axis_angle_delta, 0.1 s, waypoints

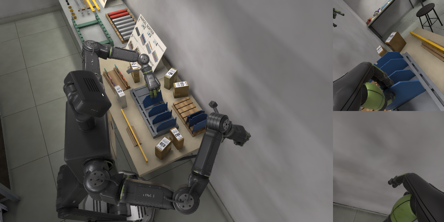R 603 -116 375, 0 0 -100, 100 0 0, 96, tips 15 -12 123, 23 106 124, 6 106 125, -10 40 66, -21 39 60. L 337 395 143, 8 -11 -99, -24 96 -13, 0, tips 15 -38 124, 24 -52 125, 6 -52 125, -10 -42 56, -22 -42 51. Base. Camera 201 -584 1326, 13 58 -81, 98 -21 1

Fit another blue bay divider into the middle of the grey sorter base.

right position: 0.0 0.0 0.0; rotation: 0.71 -0.70 0.11 0.1; thumb: 0.0 0.0 0.0; index: 0.0 0.0 0.0; middle: 0.0 0.0 0.0; ring: 0.0 -0.1 0.0; little: 0.1 0.0 0.0
left position: 0.0 -0.1 0.0; rotation: 0.08 0.14 0.99 0.5; thumb: 0.1 -0.8 -0.3; index: -0.1 0.4 -0.2; middle: 0.0 0.2 -0.2; ring: 0.0 0.0 0.0; little: 0.0 0.0 0.1
base: 0.0 0.0 0.0
